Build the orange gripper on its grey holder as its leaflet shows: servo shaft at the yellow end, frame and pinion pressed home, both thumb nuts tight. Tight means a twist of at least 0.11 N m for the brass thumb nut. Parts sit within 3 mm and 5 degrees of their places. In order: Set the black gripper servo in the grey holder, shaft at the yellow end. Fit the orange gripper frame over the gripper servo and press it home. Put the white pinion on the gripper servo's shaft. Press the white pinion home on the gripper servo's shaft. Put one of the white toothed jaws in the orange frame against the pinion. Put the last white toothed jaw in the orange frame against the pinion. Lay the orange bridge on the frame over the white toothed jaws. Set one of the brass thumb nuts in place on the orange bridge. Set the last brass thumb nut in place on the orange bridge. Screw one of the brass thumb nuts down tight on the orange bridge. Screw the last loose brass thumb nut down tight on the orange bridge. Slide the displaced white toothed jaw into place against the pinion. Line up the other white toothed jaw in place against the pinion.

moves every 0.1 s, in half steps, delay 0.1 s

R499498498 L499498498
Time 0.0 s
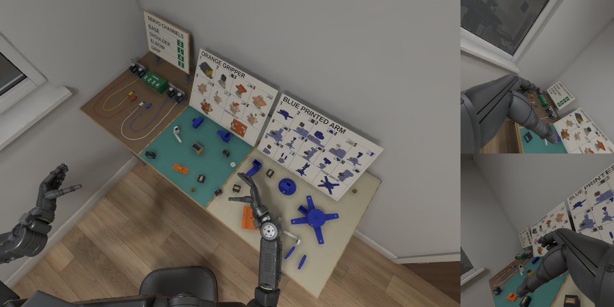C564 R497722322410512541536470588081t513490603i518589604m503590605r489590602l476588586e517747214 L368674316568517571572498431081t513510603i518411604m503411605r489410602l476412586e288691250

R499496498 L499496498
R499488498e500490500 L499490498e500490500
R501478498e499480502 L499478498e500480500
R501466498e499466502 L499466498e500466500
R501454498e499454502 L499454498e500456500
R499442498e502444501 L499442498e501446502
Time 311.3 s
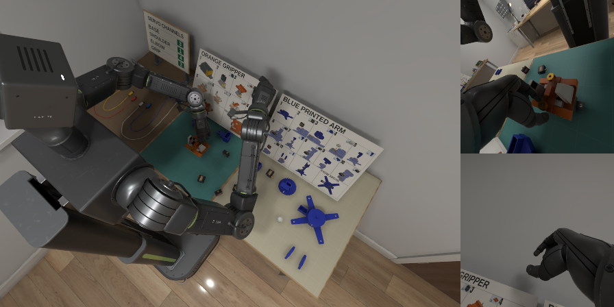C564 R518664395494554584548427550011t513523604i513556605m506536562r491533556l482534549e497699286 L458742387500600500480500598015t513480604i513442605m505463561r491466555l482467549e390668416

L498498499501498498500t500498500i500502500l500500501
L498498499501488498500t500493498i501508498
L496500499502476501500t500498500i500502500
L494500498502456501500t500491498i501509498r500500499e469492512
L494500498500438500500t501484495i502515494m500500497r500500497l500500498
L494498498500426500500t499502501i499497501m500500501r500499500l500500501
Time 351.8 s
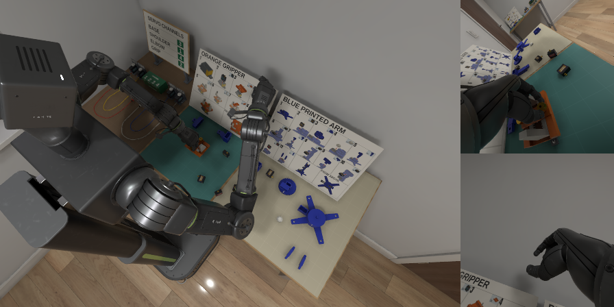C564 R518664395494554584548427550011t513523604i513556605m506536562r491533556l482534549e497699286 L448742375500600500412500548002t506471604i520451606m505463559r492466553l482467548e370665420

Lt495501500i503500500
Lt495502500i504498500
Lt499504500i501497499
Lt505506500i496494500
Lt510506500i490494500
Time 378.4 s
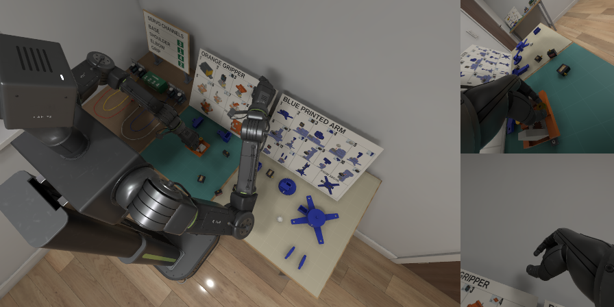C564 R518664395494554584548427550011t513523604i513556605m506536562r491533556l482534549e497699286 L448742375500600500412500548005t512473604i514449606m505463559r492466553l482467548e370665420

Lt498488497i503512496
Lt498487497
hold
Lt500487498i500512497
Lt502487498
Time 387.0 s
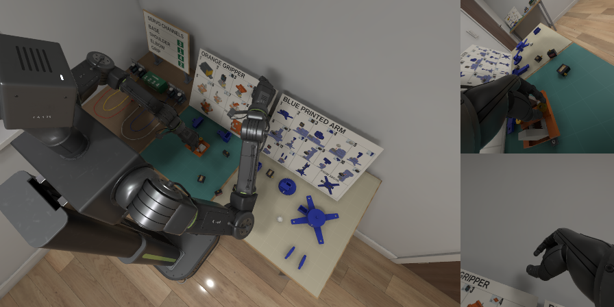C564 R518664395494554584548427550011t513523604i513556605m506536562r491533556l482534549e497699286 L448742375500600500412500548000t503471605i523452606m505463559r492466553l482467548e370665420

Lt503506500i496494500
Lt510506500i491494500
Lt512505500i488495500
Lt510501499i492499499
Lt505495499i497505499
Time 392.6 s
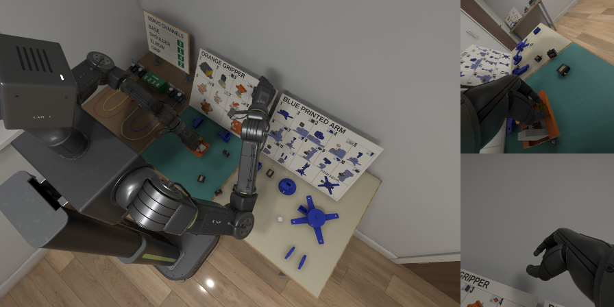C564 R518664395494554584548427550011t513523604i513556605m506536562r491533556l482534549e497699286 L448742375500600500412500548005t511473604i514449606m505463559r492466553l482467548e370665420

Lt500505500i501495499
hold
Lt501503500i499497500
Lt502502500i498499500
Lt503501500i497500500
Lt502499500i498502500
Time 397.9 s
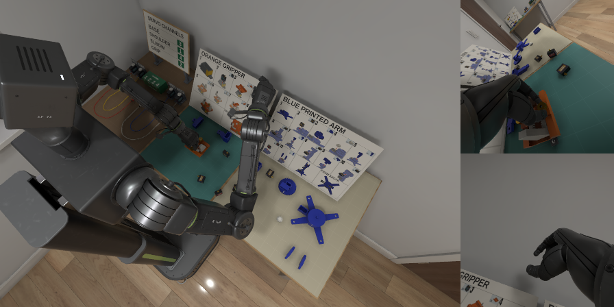C564 R518664395494554584548427550011t513523604i513556605m506536562r491533556l482534549e497699286 L448742375500600500412500548007t513475604i513448606m506463558r491466551l481466547e370665420

Lt501503500m500500502r500500502l500500502
Li499499500m500500502r500500502
Lm500500502l501500502
Lt501497500i500503500
Lt501492499i501509499r500500501
Lt501487498i502513498m500499501
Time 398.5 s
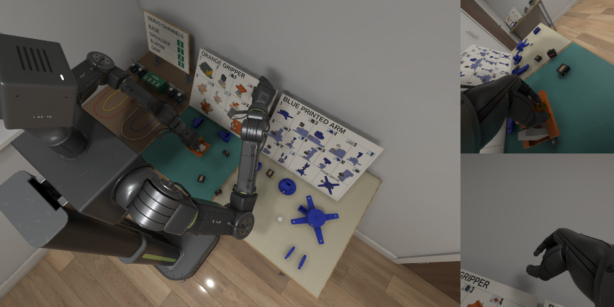C564 R518664395494554584548427550011t513523604i513556605m506536562r491533556l482534549e497699286 L448742375500600500412500548010t514477604i513445606m506463561r491466554l482466550e370665420

Lt498488497i502512497r500500501
hold
Lt497490497i502511496m500500501l500500501
Lt497489497i502511496
Li503511496r500500501
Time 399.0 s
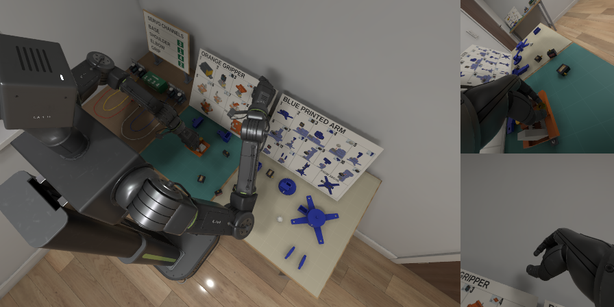C564 R518664395494554584548427550011t513523604i513556605m506536562r491533556l482534549e497699286 L448742375500600500412500548005t512473604i514449606m506463562r491466555l482466551e370665420

Lt498488497i503512496
Lt499487498i503512497
Lt499487498
Li500512497
Lt496498500i502502500
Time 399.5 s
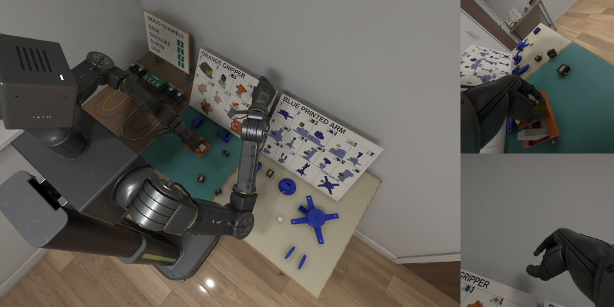C564 R518664395494554584548427550011t513523604i513556605m506536562r491533556l482534549e497699286 L448742375500600500412500548001t506471605i521451606m506463563r491466556l482466551e370665420

Lt495501500i503500500
Lt495502500i505498500
Lt498503499i502497499
Lt503506500i497494500
Lt510507500i491493500
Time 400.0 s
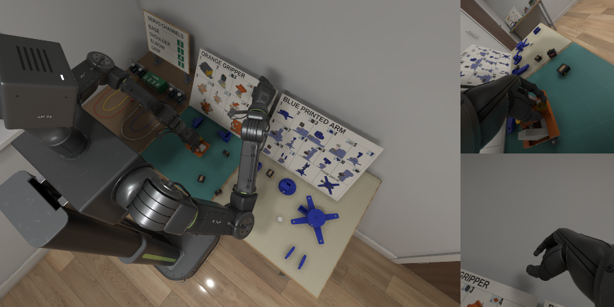C564 R518664395494554584548427550011t513523604i513556605m506536562r491533556l482534549e497699286 L448742375500600500412500548003t500472604i525450606m506463563r491466556l482466551e370665420

Lt512506500i488495500
Lt510501499i491499499
Lt505495499i496506499
Lt502489498i500511498
Lt501487498i502513498
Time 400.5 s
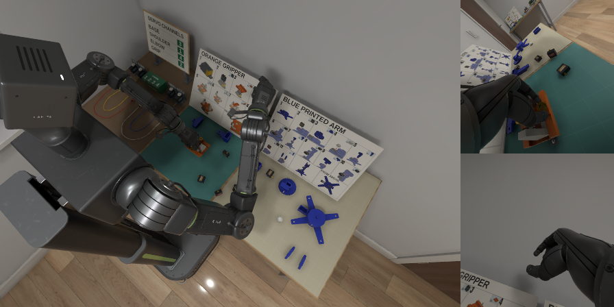C564 R518664395494554584548427550011t513523604i513556605m506536562r491533556l482534549e497699286 L448742375500600500412500548008t513475604i513447605m506463563r491466556l482466551e370665420

Lt498490498i502511497
Li502511497
Lt498490497i503511496
Lt498489497i503511496
Lt498488497i503512496
Lt498487497i502512496
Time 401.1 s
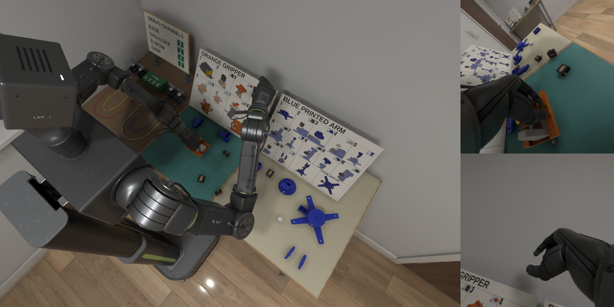C564 R518664395494554584548427550011t513523604i513556605m506536562r491533556l482534549e497699286 L448742375500600500412500548005t511473604i516449606m506463563r491466556l482466551e370665420

Lt499487498i502512497
Lt500487498i501512497
hold
Lt496500500i503501500
Lt495502500i505498500
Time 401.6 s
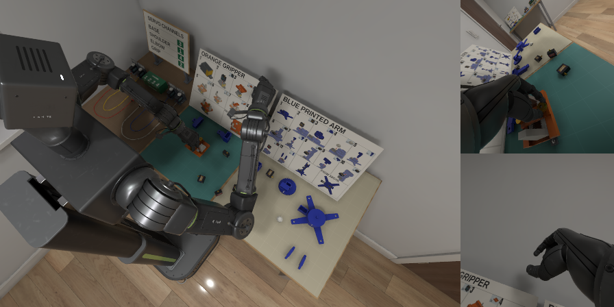C564 R518664395494554584548427550011t513523604i513556605m506536562r491533556l482534549e497699286 L448742375500600500412500548000t504469604i522452606m506463563r491466556l482466551e370665420

Lt496503500
Lt501505500i499495500
Lt507507500i492494500
Lt512507500i488494500
Lt511503499i490497499
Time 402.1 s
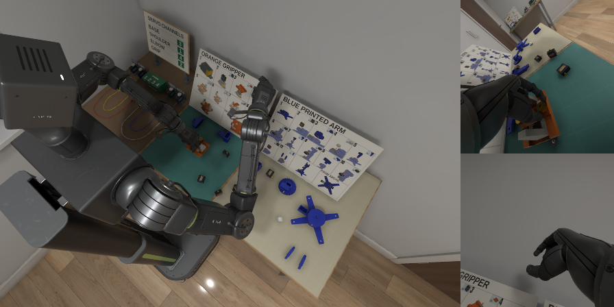C564 R518664395494554584548427550011t513523604i513556605m506536562r491533556l482534549e497699286 L448742375500600500412500548007t503474605i523448606m506463563r491466556l482466551e370665420

Lt507498499i494503499
Lt503491498i499509498
Lt501488498i501513498
Lt498489498i502512497
hold
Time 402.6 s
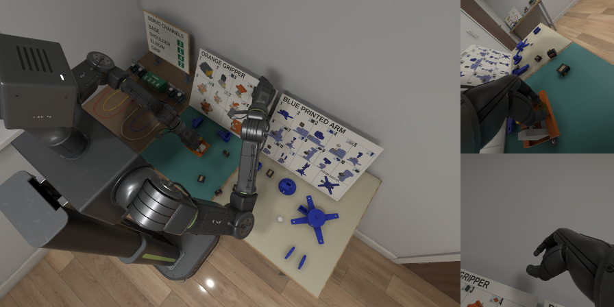C564 R518664395494554584548427550011t513523604i513556605m506536562r491533556l482534549e497699286 L448742375500600500412500548005t514473604i513449606m506463563r491466556l482466551e370665420

Li503511496
Lt498489497
Lt498488497i503511496
Lt498488497i503511496
Lt499487498i503512497
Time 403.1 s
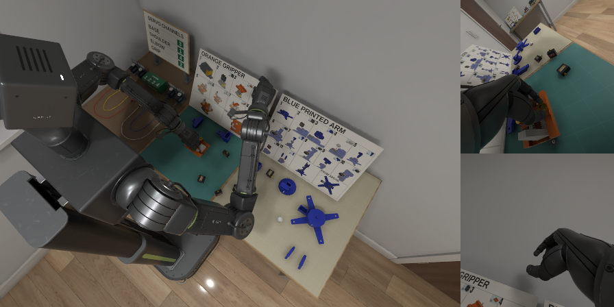C564 R518664395494554584548427550011t513523604i513556605m506536562r491533556l482534549e497699286 L448742375500600500412500548004t510473604i516450606m506463563r491466556l482466551e370665420

hold
Lt501487498i500512497
Lt496498500i502502500
Lt495501500i504499500
Lt495502499i504498499
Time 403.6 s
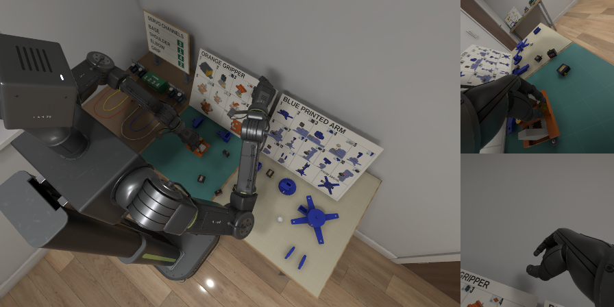C564 R518664395494554584548427550011t513523604i513556605m506536562r491533556l482534549e497699286 L448742375500600500412500548000t504470605i523452606m506463563r491466556l482466551e370665420

L499500498t499504499i501496499
Lt504507500i495494500
Lt510507500i490493500
Lt512505500i488495500
Lt509500500i492500500
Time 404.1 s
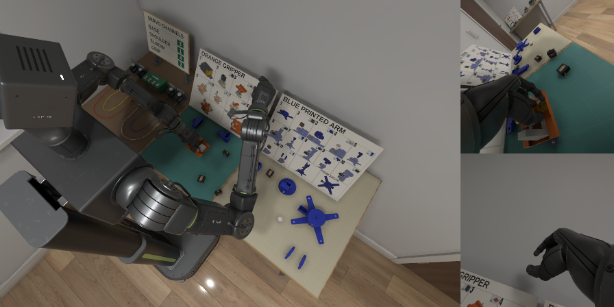C564 R518664395494554584548427550011t513523604i513556605m506536562r491533556l482534549e497699286 L448742375500600500412500548009t505476604i520446606m506463563r491466556l482466551e370665420

Lt505494499i497507499
Lt502488498i501513498
Lt501488497i502513497
Lt498490497
Lt497490497
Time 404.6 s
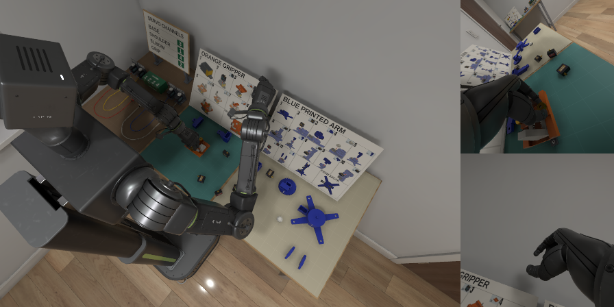C564 R518664395494554584548427550011t513523604i513556605m506536562r491533556l482534549e497699286 L448742375500600500412500548006t514474604i513449606m506463563r491466556l482466551e370665420

Lt497489497i503511496
hold
Lt498488497i504511496
Lt498487498i503511497
Li502512497
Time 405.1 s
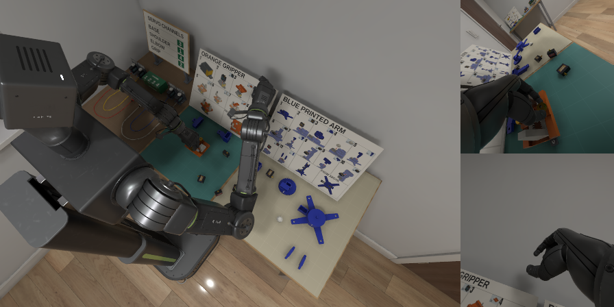C564 R518664395494554584548427550011t513523604i513556605m506536562r491533556l482534549e497699286 L448742375500600500412500548005t511473604i516450605m506463563r491466556l482466551e370665420

Lt499487498
Lt500487497i499512496
Lt494499499i504501499
Lt493501499i505498499
Lt495503499i503497500
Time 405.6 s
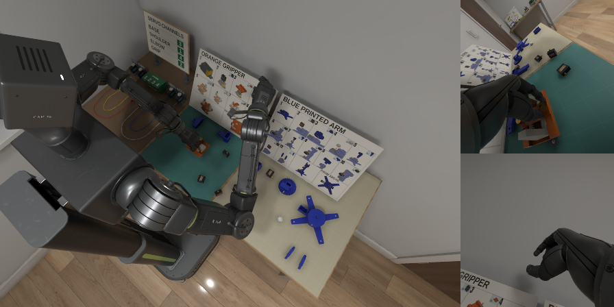C564 R518664395494554584548427550011t513523604i513556605m506536562r491533556l482534549e497699286 L448742375500600500412500548000t504471605i523453605m506463563r491466556l482466551e370665420

Lt501505500i498494501
Lt508507500i492494500
Lt512506500i488495500
Lt510502500i490498500
Lt506496499i495504499
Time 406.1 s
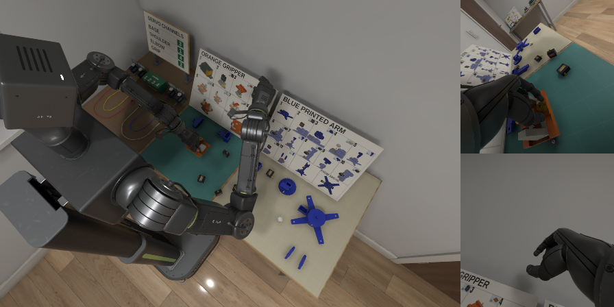C564 R518664395494554584548427550011t513523604i513556605m506536562r491533556l482534549e497699286 L448742375500600500412500548011t508477604i518445606m506463563r491466556l482466551e370665420

Lt503490498i500510498
Lt501487497i502513497
Lt498490498i502511498
hold
Lt498490498i502510497
hold
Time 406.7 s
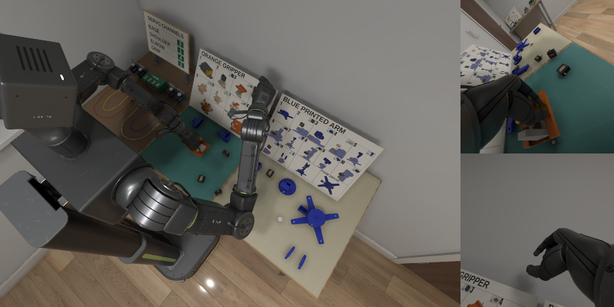C564 R518664395494554584548427550011t513523604i513556605m506536562r491533556l482534549e497699286 L448742375500600500412500548005t512474604i514449606m506463563r491466556l482466551e370665420

Li502511496
Lt498489497
Li502511496
hold
hold
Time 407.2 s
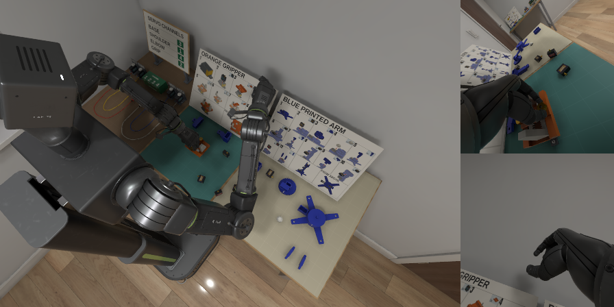C564 R518664395494554584548427550011t513523604i513556605m506536562r491533556l482534549e497699286 L448742375500600500412500548005t512473604i515450606m506463563r491466556l482466551e370665420

Lt496501500i502499500
Lt495504500i503496500
Li503496500
Lt499503500i500497500
Lt503503500i497498500
Lt506502500i495498500
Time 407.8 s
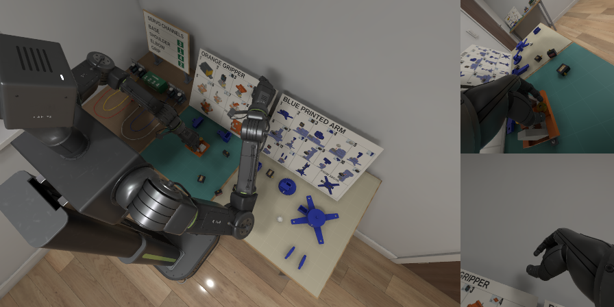C564 R518664395494554584548427550011t513523604i513556605m506536562r491533556l482534549e497699286 L448742375500600500412500548010t507477604i518445606m506463563r491466556l482466551e370665420

Lt506501500i495499500
Lt504497499i498503499
Lt502491498i500509498
Lt501487497i502513497
Lt498488498i502512498
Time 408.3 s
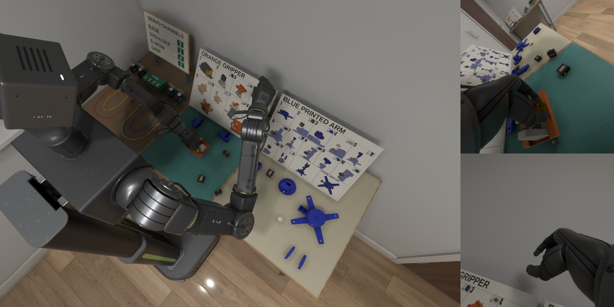C564 R518664395494554584548427550011t513523604i513556605m506536562r491533556l482534549e497699286 L448742375500600500412500548008t514476604i513447605m506463563r491466556l482466551e370665420

hold
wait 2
Lt498490497
hold
Li502511496
hold
